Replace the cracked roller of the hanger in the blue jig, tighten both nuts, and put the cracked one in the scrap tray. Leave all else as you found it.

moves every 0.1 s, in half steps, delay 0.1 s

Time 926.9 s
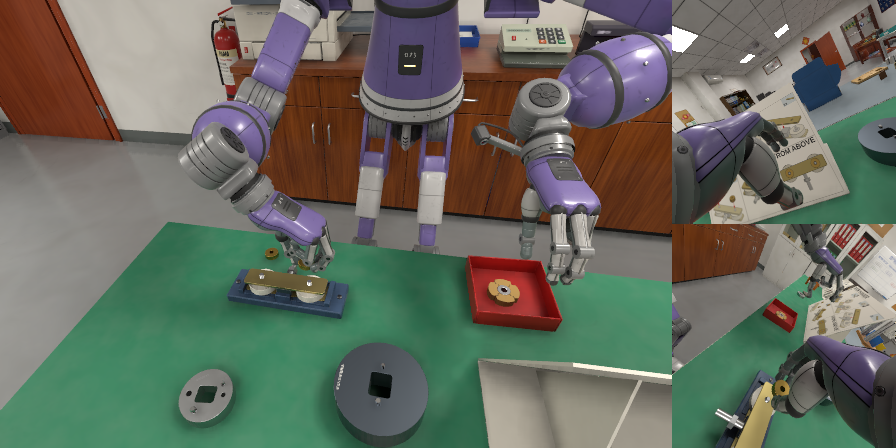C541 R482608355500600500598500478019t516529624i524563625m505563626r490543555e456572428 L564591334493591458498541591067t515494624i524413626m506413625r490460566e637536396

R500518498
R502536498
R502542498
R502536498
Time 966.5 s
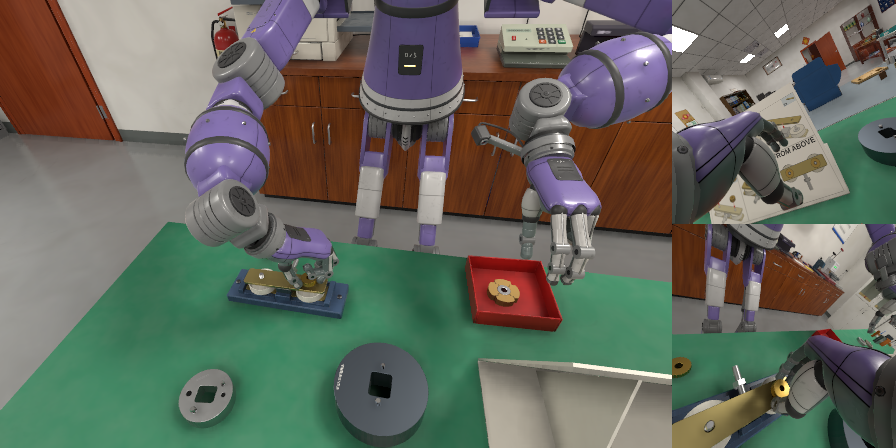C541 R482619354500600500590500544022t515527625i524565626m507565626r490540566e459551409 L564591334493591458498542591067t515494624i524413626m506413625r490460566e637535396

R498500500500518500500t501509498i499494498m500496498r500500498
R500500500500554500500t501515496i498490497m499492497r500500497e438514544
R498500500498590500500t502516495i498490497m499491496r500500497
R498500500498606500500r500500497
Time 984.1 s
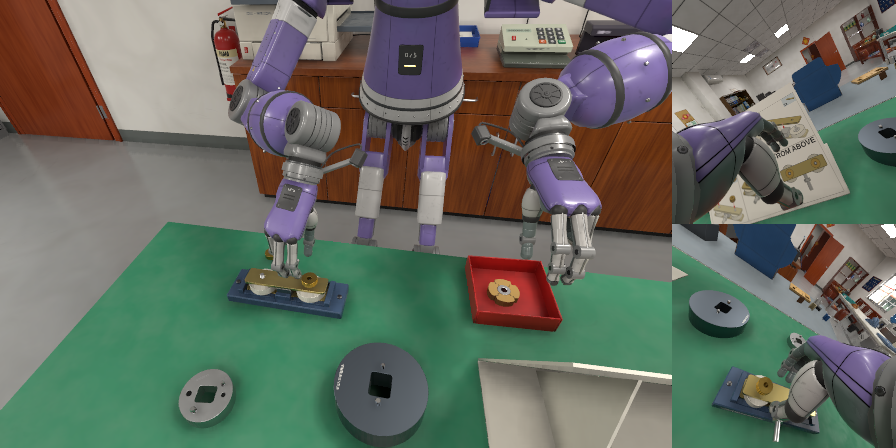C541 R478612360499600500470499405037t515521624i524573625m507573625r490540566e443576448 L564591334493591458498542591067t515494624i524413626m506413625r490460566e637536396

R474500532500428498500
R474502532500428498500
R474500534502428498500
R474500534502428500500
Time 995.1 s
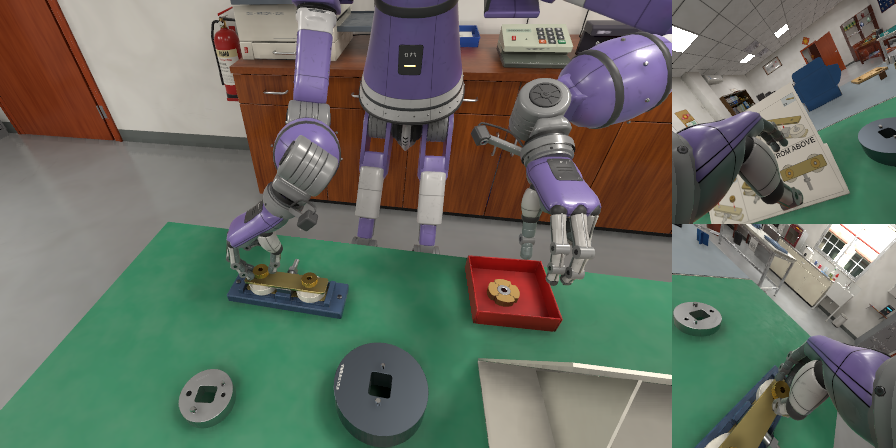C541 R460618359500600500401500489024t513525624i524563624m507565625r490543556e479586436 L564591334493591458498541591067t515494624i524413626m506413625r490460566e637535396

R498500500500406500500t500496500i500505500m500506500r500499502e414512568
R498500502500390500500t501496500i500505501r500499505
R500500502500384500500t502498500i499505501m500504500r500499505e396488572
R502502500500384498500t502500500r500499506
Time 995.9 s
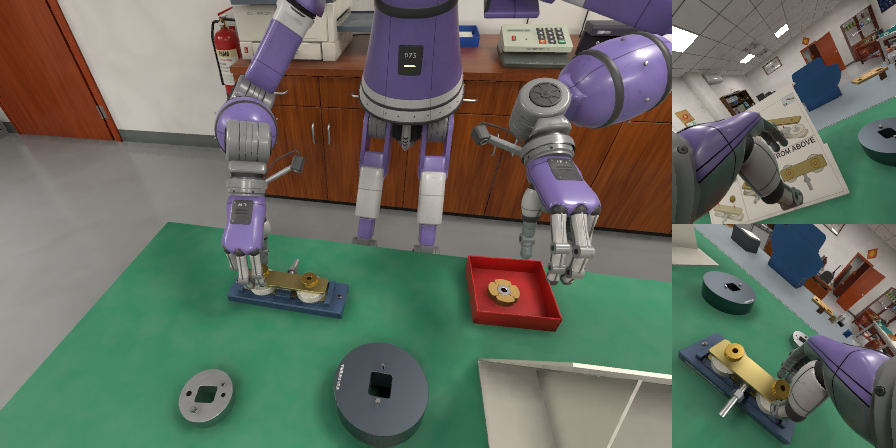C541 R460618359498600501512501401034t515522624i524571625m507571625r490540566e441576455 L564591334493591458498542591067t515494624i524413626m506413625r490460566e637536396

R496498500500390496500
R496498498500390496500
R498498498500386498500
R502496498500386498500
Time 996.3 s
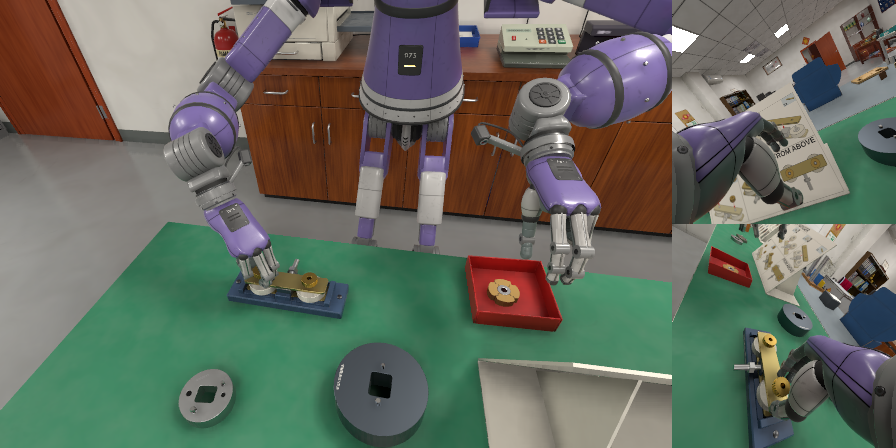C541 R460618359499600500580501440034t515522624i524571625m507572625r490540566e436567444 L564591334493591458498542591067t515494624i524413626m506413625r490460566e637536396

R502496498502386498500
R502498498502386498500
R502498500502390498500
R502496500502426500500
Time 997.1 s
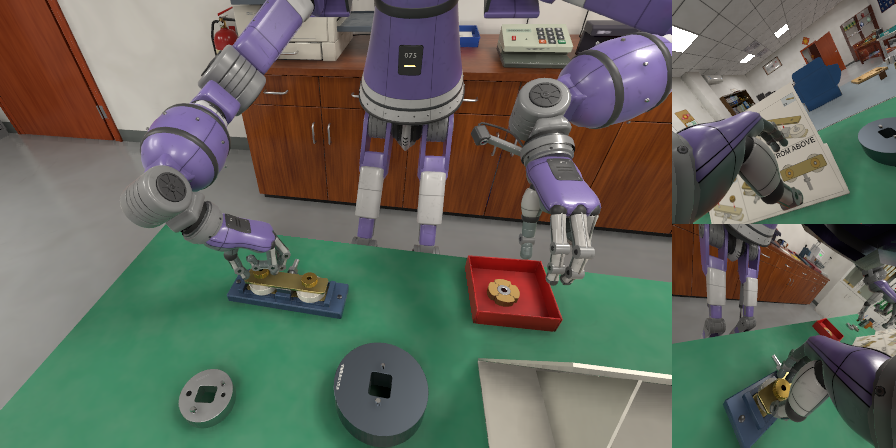C541 R460618359500600500595500530034t515522624i524571625m507572625r490540566e449555417 L564591334493591458498542591067t515494624i524413626m506413625r490460566e637536396

hold
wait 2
R500500500500502500500t500505500i500495500m499495500
R500502500500504500500
R500502500500506500500t500505500i500495500m500495500
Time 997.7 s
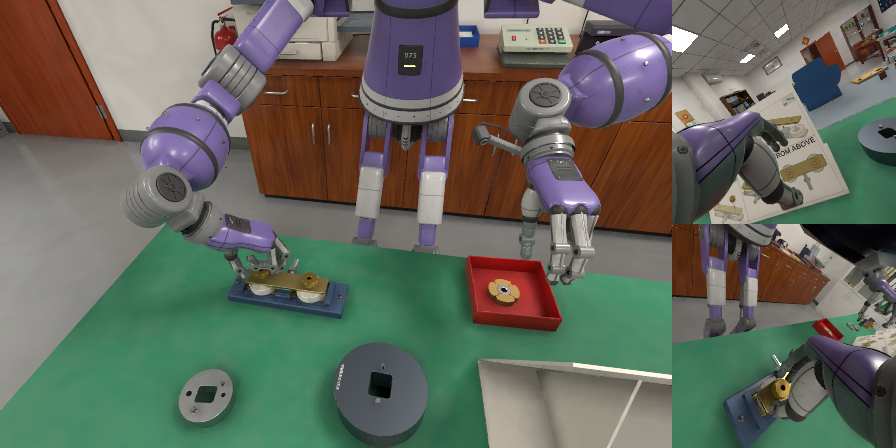C541 R460618359500600500596500530029t515524624i524569625m506569625r490540566e449556418 L564591334493591458498541591067t515494624i524413626m506413625r490460566e637536396

Rt500504500i500495500m500495500
R500500500500504500500t500504500i500495500m500495500
R500500500500506500500t501500500i500499500m500499500
R498500500500510500500t501506498i499497498m500497498
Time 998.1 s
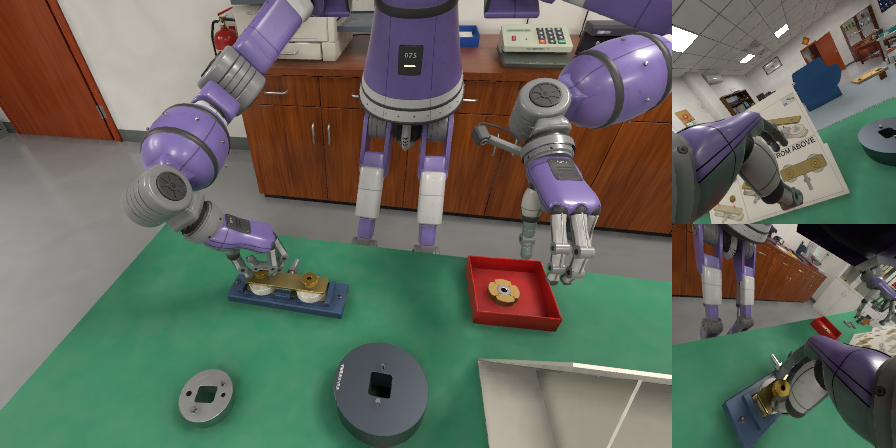C541 R460618359500600500596500526022t515528625i524565626m506565626r490540566e448556419 L564591334493591458498542591067t515494624i524413626m506413625r490460566e637536396

R498500500500518500500t501513496i499494498m500494497r500500497
R498500500500554500500t501517495i499491497m500491496e460524556
R500500498498592500500r500500497
R498500500498614500500r500500497
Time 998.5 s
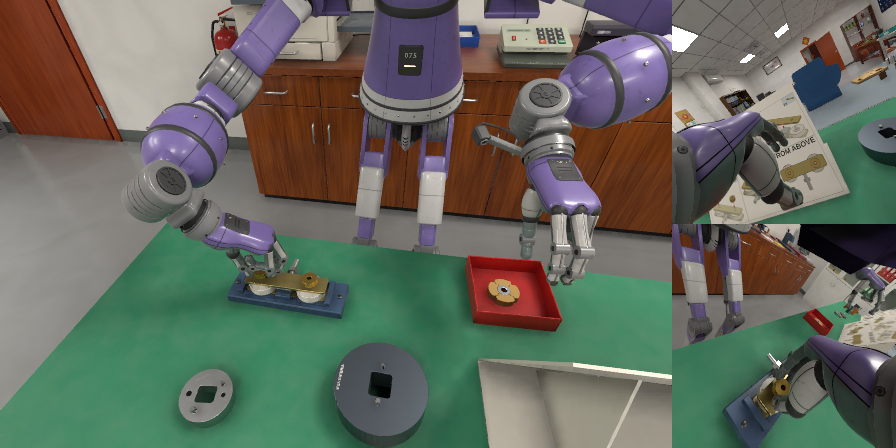C541 R460618359499600501600501499020t515530624i524564625m507565625r490540563e441561430 L564591334493591458498541591067t515494624i524413626m506413625r490460566e637536396

R498500500498616500500m499491497
R498500498498614500500r500500497
R500500498496606498500i498492498r500501497e486526578
R500500498496608498500
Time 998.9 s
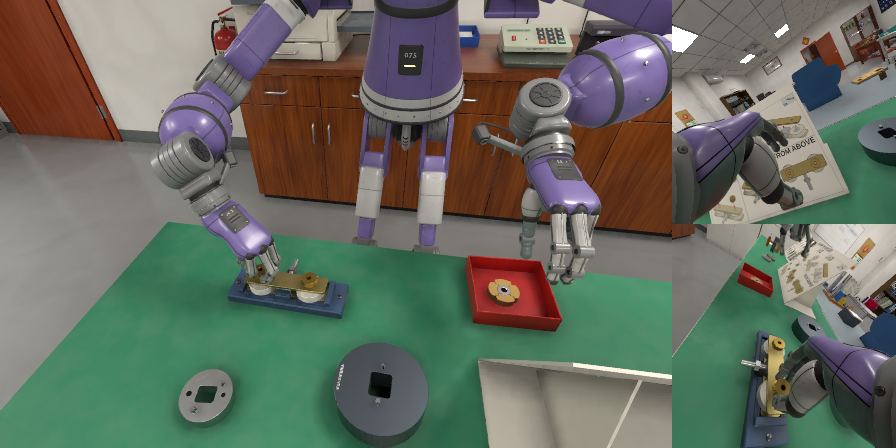C541 R460618359499600501568502427019t516530624i525564625m506565625r490540560e434568449 L564591334493591458498542591067t515494624i524413626m506413625r490460566e637536396

R500498498498606500500e524542542
R500500498498610500500r500501498
R498500496498614500500
R498498496498614500500
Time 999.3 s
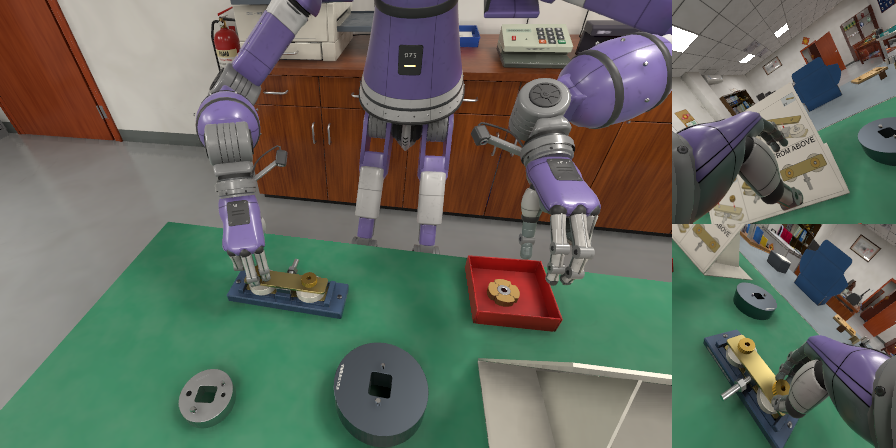C541 R460618359500600500497500400019t515529624i524563625m506564625r490542557e443578455 L564591334493591458498541591067t515494624i524413626m506413625r490460566e637536396

R498498498500616502500
R498500498500620502500
R498498498500618502500
R500498498502618502500e594502420
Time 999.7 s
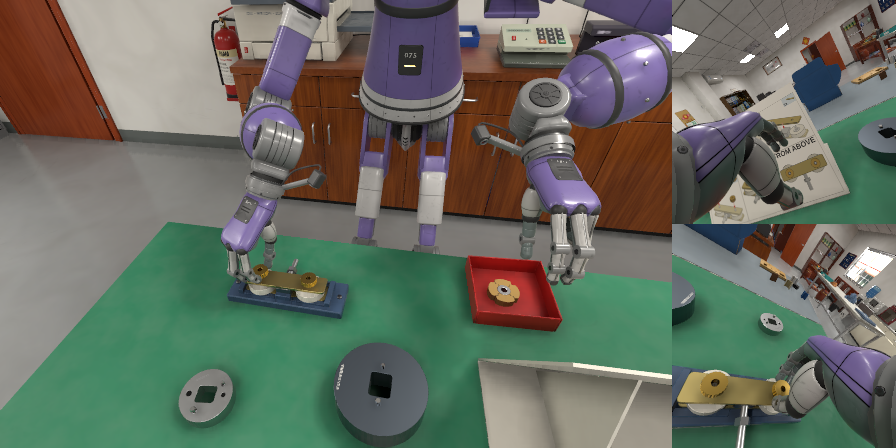C541 R460618359501600499424500435019t515528624i524562625m506563625r490542556e463587446 L564591334493591458498542591067t515494624i524413626m506413625r490460566e637536396

R500498500502616502500
R500498500502588502500
R502498500502544502500t503518494i499495498m500494497r500501499
hold
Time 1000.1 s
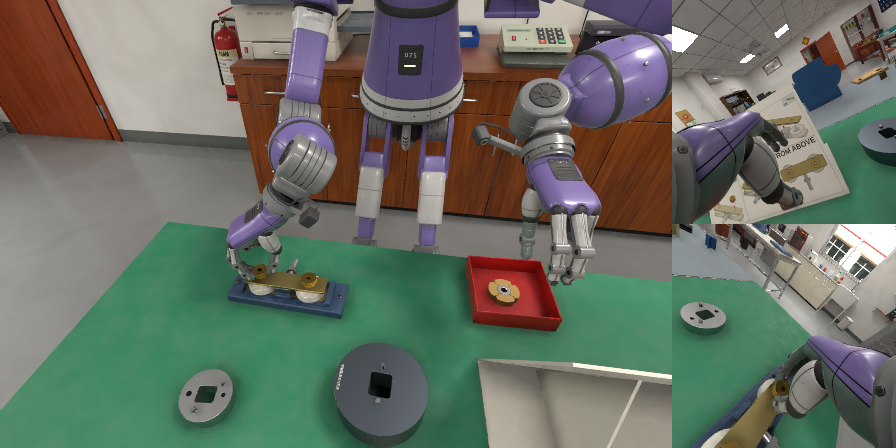C541 R460618359501600499400501499019t514529624i524562625m506564625r490542556e476584433 L564591334493591458498541591067t515494624i524413626m506413625r490460566e636536396

hold
Rt503516495
R500498500502496500500t501508498i499497499m500496498
R500498500502490500500t499500500i500499500m500500501
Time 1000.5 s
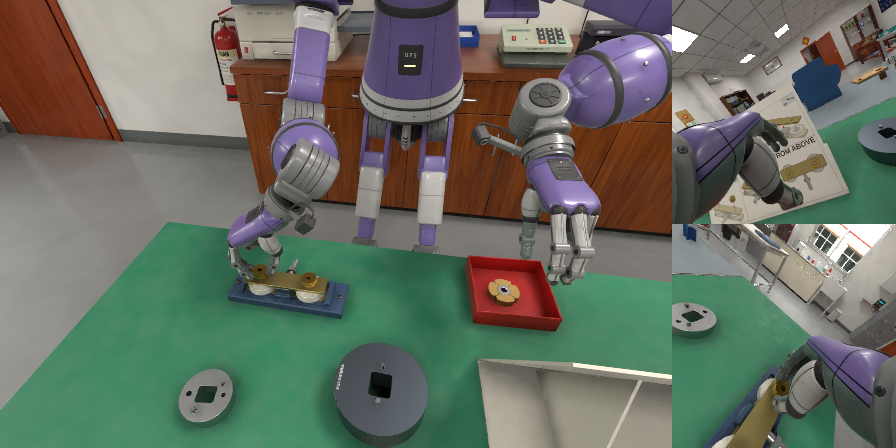C541 R460618359500600500400500501019t514529624i524563625m506565625r490543555e476584433 L564591334493591458498541591067t515494624i524413626m506413625r490460566e637536396

R500498500500484500500t500499500i500501500m500501500
R500500500500472500500t500499500i500502500m500502500
R500500500500440500500t500499500i500503500m500502500
R498500500500406500500t500497500i500503500m500504500e424510568
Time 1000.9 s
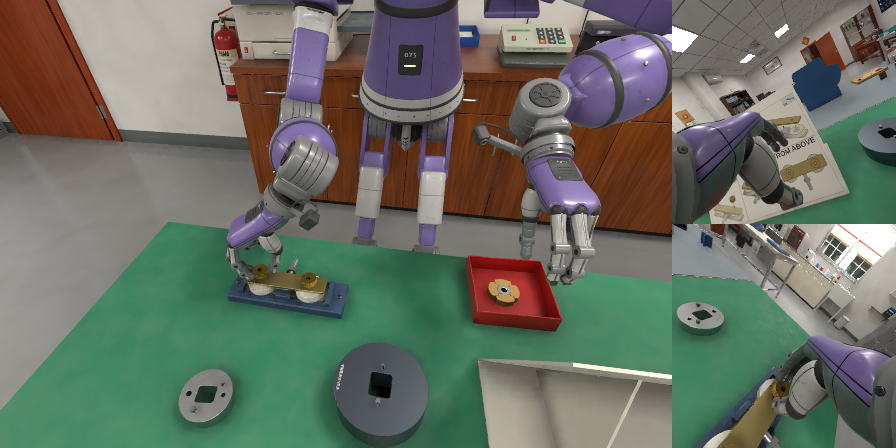C541 R460618359500600500401500484024t515526624i524564625m506566625r490543555e472586438 L564591334493591458498541591067t515494624i524413626m506413625r490460566e637535396

R498502502502388500500t500495500i500505500m500505500r500498504
R500502502502382498500i500505500r500499505
R502502500500382498500t500498500r500499505
R502500500500384498500r500499506e398454546
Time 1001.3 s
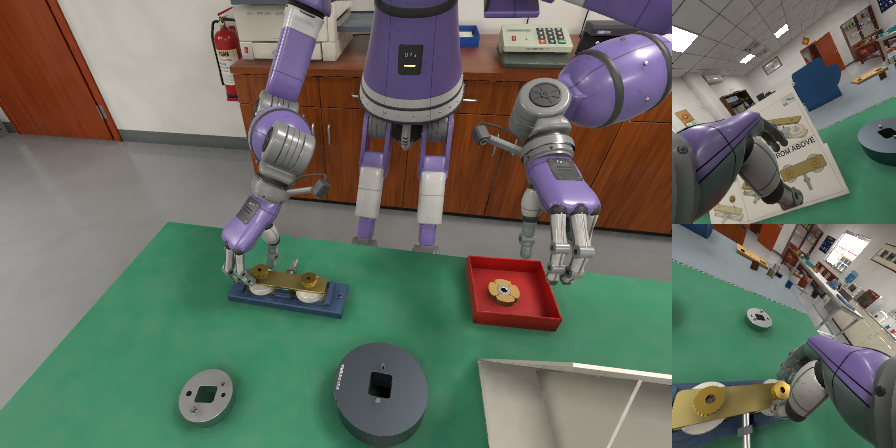C541 R460618359499600501442500418034t514522624i524570625m506571625r490542559e452583452 L564591334493591458498541591067t515494624i524413626m506413625r490460566e637535396

R500500502500386498500r500499505
R498498502500384496500r500499504
R498498500500388496500
R500498498500392496500e456440464
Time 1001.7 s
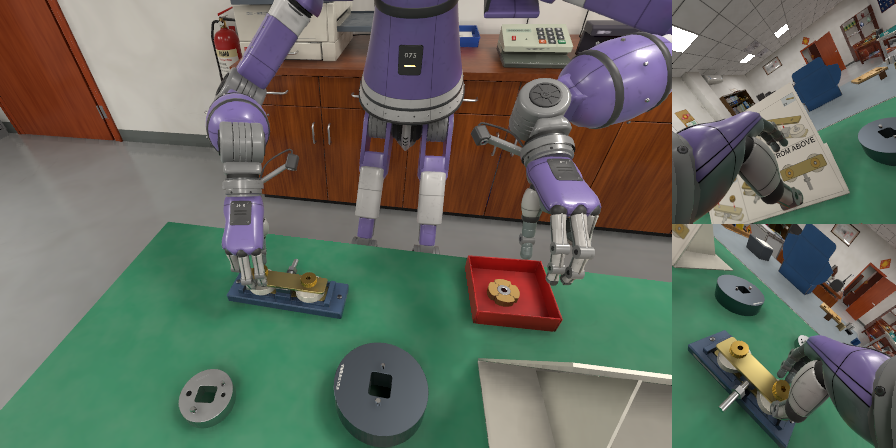C541 R460618359499600501521501402035t514522624i524571625m506571625r490540565e435571454 L564591334493591458498542591067t515494624i524413626m506413625r490460566e637536396

R500500498500394498500t501501500e470438444
R496498498500394498500
R496496498502390498500
R502498500502384496500
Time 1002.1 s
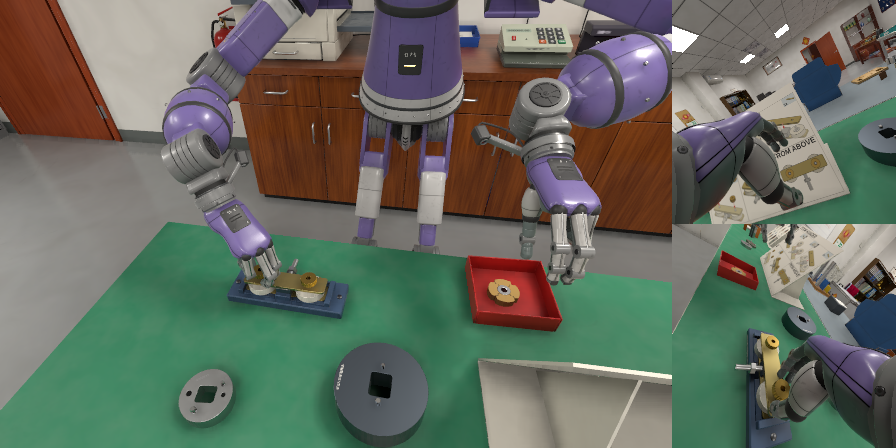C541 R460618359499600500583501445034t515522624i524571625m506571625r490540566e434562440 L564591334493591458498542591067t515494624i524413626m506413625r490460566e636535396

R502498498502384498500
R502498500502386498500
R504496500502418498500
R504496500502460500500
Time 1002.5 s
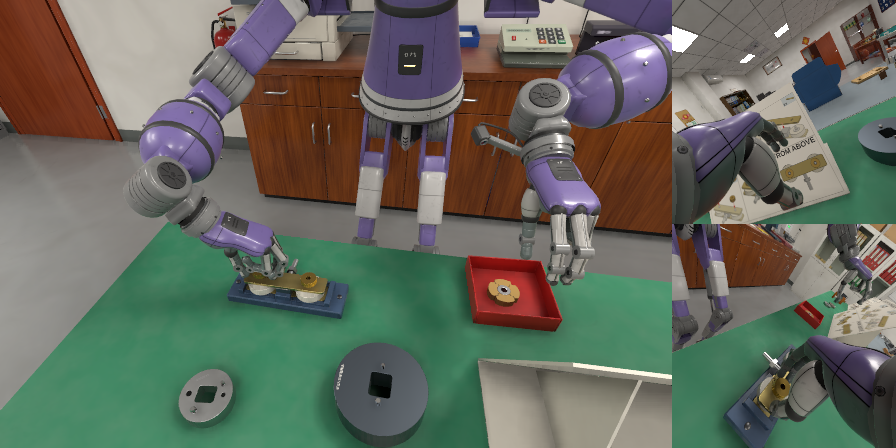C541 R460618359500600499598500522034t515522624i524571625m506571625r490540566e447554418 L564591334493591458498541591067t515494624i524413626m506413625r490460566e636535396

hold
hold
R500498500500502500500t500501500m500499500
R500500498500504500500t500505500i500496500m500495500
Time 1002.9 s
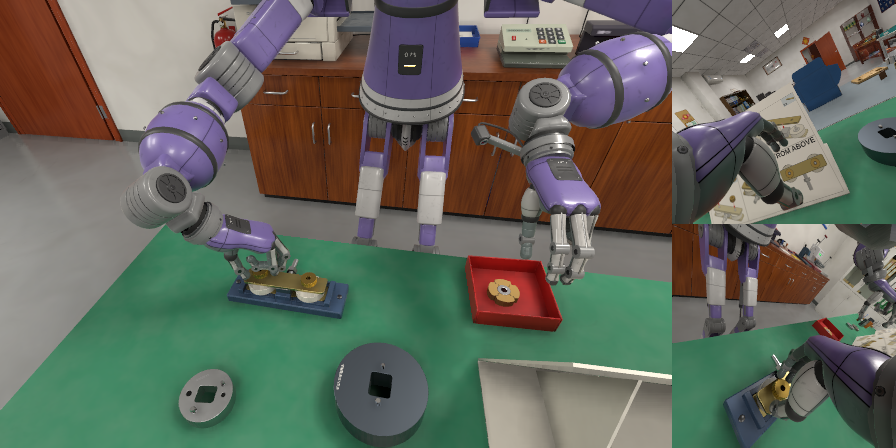C541 R460618359500600500595500530034t515522624i524571625m506571625r490540566e448554417 L564591334493591458498542591067t515494624i524413626m506413625r490460566e636535396

R500500500500504500500
R500500500500504500500t500504500i500496500m500495500
R500500500500506500500t500504500i500496500m500495500
R500500500500506500500t500504500i500496500m500495500
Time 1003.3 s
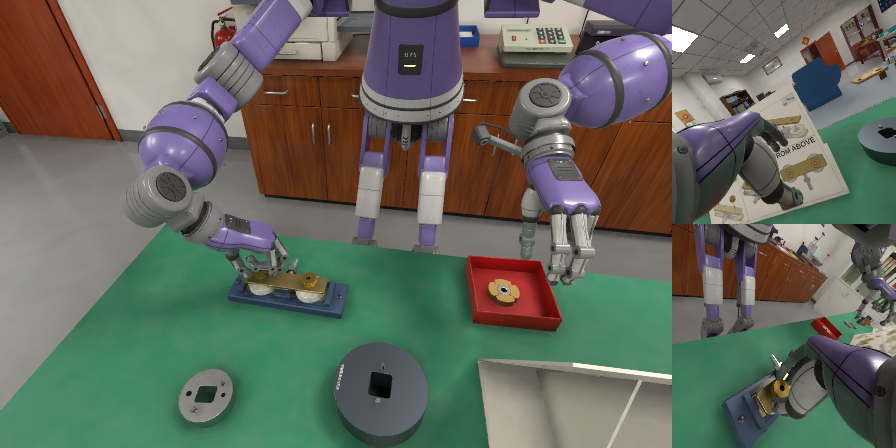C541 R460618359500600500596500527024t515527624i524567625m506566625r490540566e447554418 L564591334493591458498542591067t515494624i524413626m506413625r490460566e637535396

R500500500500508500500t500499500i500496500m500494500
R500502500500518500500t500504499i499499500m500498499
R500502500500554500500t501511497i499497499m499496497r500500498
R498502500500592500500t502518495i499494498m499494496r500500497e434534596
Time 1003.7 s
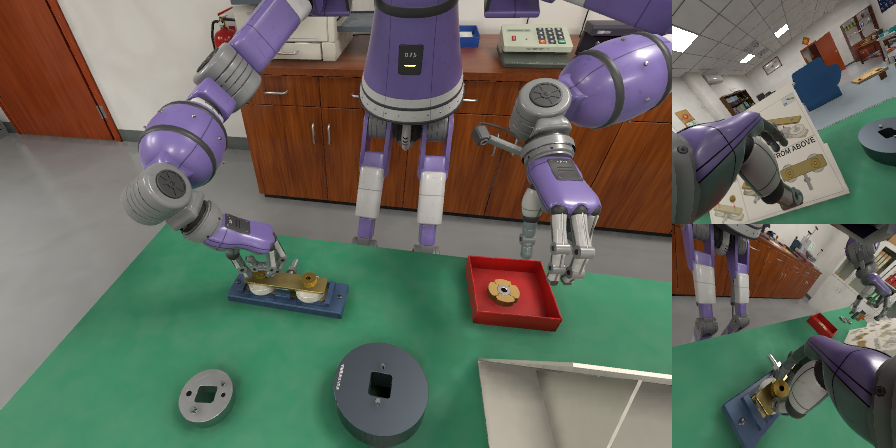C541 R460618359500600500599500516022t515527624i524565625m507563626r490540566e443557423 L564591334493591458498541591067t515494624i524413626m506413625r490460566e637535396

R498500502498614500500t502518495i499493498m500493497
R500500502498616500500i499492497m500492497r500500497
R502500502498608498500r500500497
R502500502498602498500t503516495e478518574
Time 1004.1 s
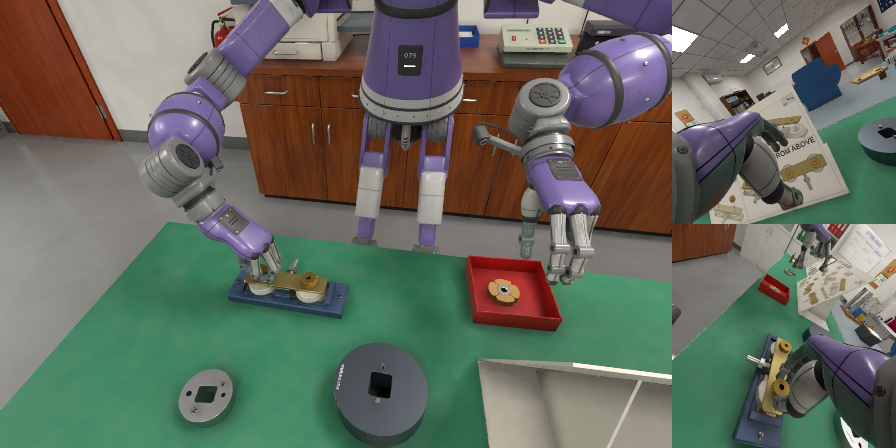C541 R460618359499600501581502442019t514530624i524565625m506563625r490540562e432562444 L564591334493591458498542591067t515494624i524413626m506413625r490460566e637536396

R502500500498598498500i499492498r500500497
R504500500498596500500
R504500500498600500500r500501497
R504498498496606500500
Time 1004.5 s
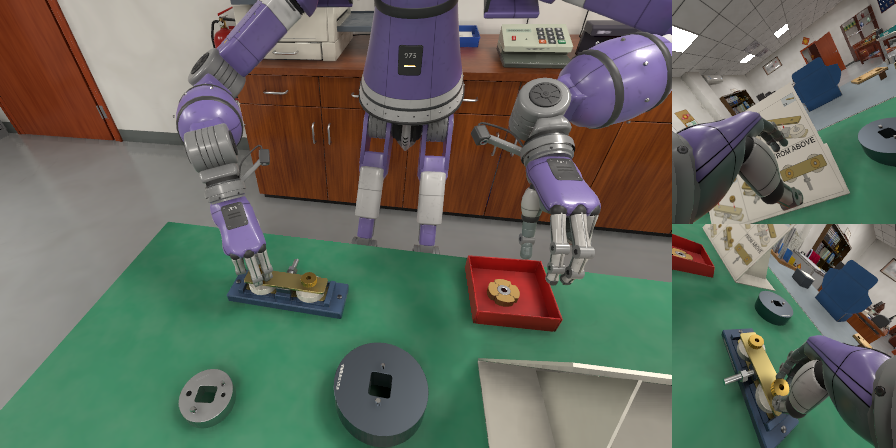C541 R460618359500600501523501403019t514529624i524564625m506562625r490540558e432568454 L564591334493591458498542591067t515494624i524413626m506413625r490460566e637536396

R502498496498612500500
R502498496498616502500m500493498r500501499
R502498496498616502500
R502498496498620502500
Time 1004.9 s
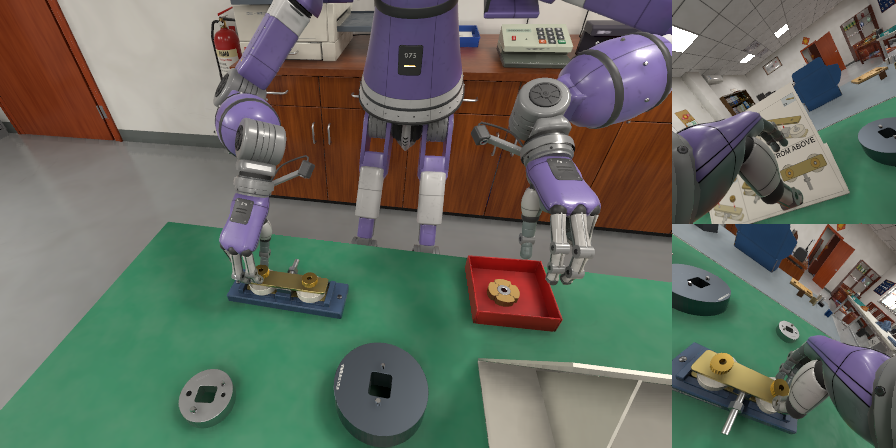C541 R460618359501600500446501416019t514529624i524564625m506562625r490542556e448580449 L564591334493591458498542591067t515494624i524413626m506413625r490460566e637536396

R500498496500616502500
R500498496500616502500t505518495i499494498r499501499
R502498496500604504500
R502498496502562504500
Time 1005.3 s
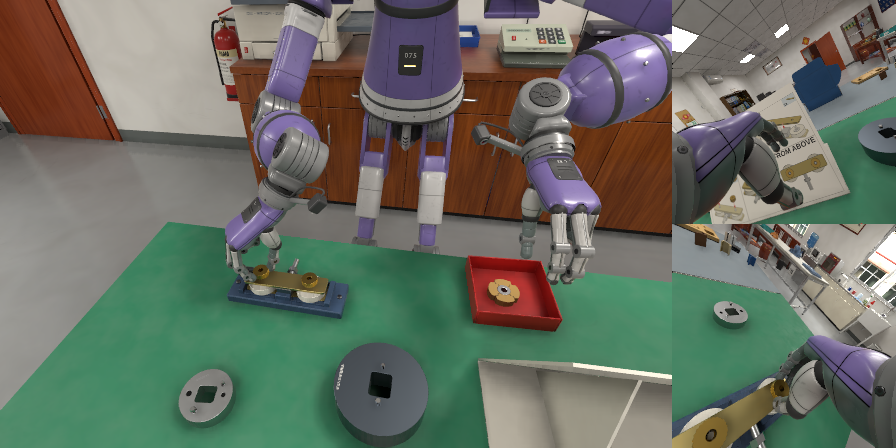C541 R460618359501600500402501483019t513528624i524563625m506562625r490543556e468583435 L564591334493591458498542591067t515494624i524413626m506413625r490460566e637536396

R500498496502522502500
hold
hold
R500500496500496502500t504512497i499496499m500496498e490496502
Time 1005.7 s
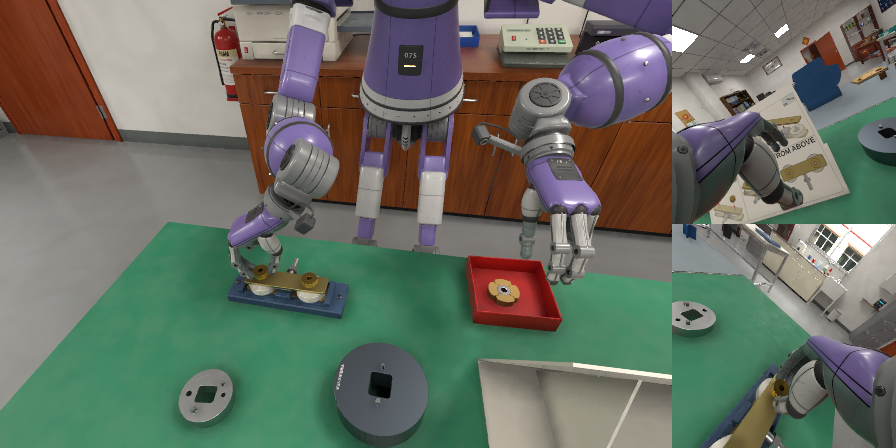C541 R460618359500600500400500501019t514528624i524563625m506562625r489543555e470582432 L564591334493591458498542591067t515494624i524413626m506413625r490460566e637536396

R500500498500492500500t501503500i500499500m500499500
R498500498500484500500t500499500i500501500m500501500
R498500498500472500500t500499500i500501500m500502500
R498500498500438500500t500499500i500502500m500502500
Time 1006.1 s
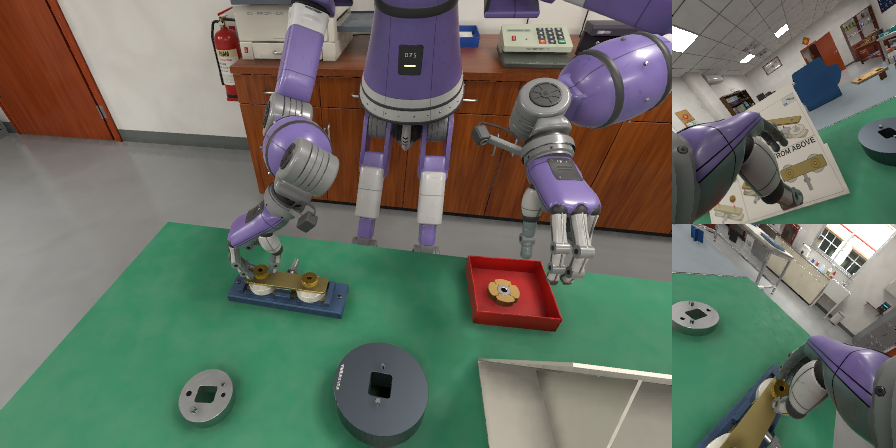C541 R460618359500600500400500492023t513526625i524564625m506563626r489543555e467582435 L564591334493591458498541591067t515494624i524413626m506413625r490460566e637536396

R500500498500406500500t500499500i500503500m500503500
R500500500500388500500t500496500i500506500m500507500r500499503e406490574
R500500502500386500500t501496499r500499505
R500500502502384500500r501499505
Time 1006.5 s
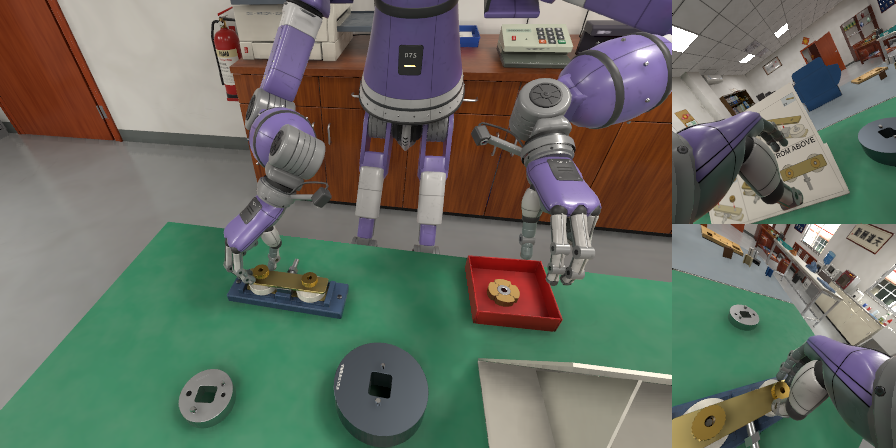C541 R460618359499600500426500433031t514523625i524569625m506569625r489542557e450581448 L564591334493591458498542591067t515494624i524413626m506413625r490460566e637536396

R502500500502382498500t501500500r501499505
R500500500500384498500r500499505
R498500500500384498500r500499505
R498500500500392496500r500499503e444430486
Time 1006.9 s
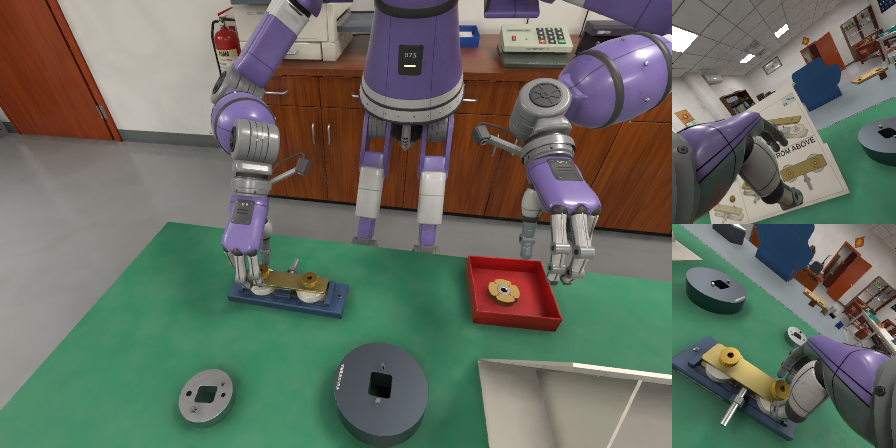C541 R460618359499600501500501400034t515522624i524571625m506571625r490541564e434569454 L564591334493591458498542591067t515494624i524413626m506413625r490460566e637536396

R498498498500400496500
R496498498500402498500
R498500498500400498500
R500498498500398498500
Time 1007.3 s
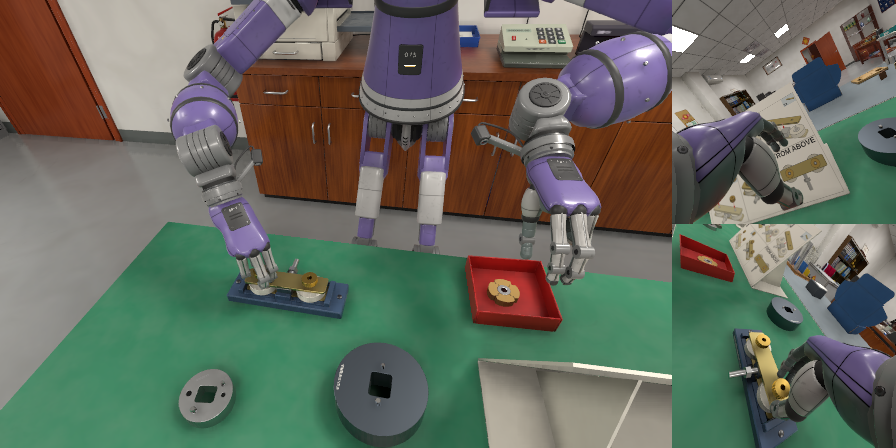C541 R460619359499600500568501426034t515522624i524571625m506571625r490540566e431561445 L564591334493591458498541591067t515494624i524413626m506413625r490460566e636535396

R502498498502392498500
R502498498502386498500
R504498500502384498500
R502496500502400500500
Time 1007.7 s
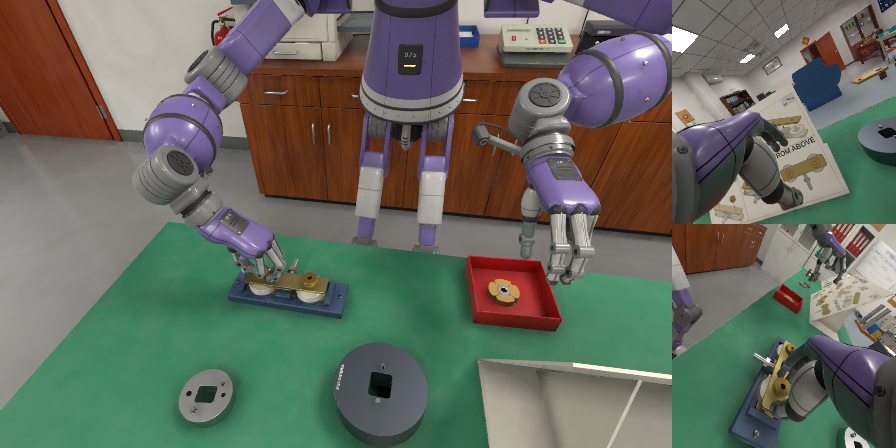C541 R460619359500600499600500495034t515522624i524571625m506571625r490540566e442557425 L564591334493591458498541591067t515494624i524413626m506413625r490460566e636535396

R502496500502442502500
hold
R498500502
hold
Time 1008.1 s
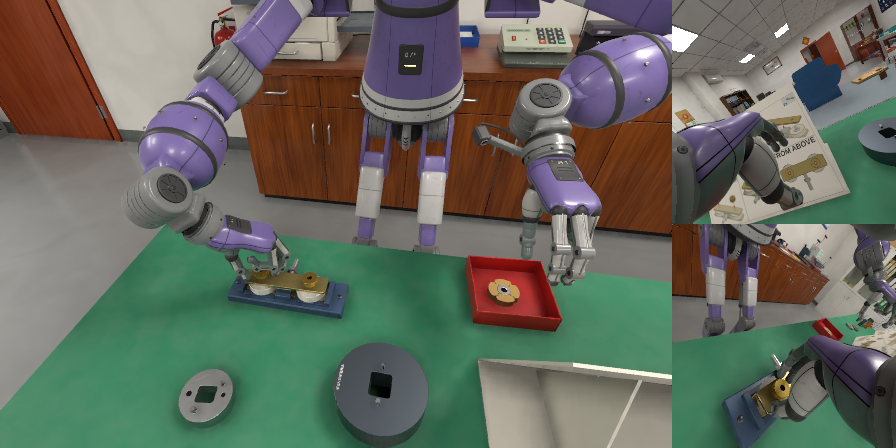C541 R460618359500600500595500530034t515522624i524571625m506571625r490540566e448553417 L564591334493591458498541591067t515494624i524413626m506413625r490460566e636535396

Rt500505500i500497501m500495500
R500500500500502500500
R500500500500504500500t500505500i500495500m500495500e492496504
R500500500500506500500t500504500i500493500m500495500e490498504
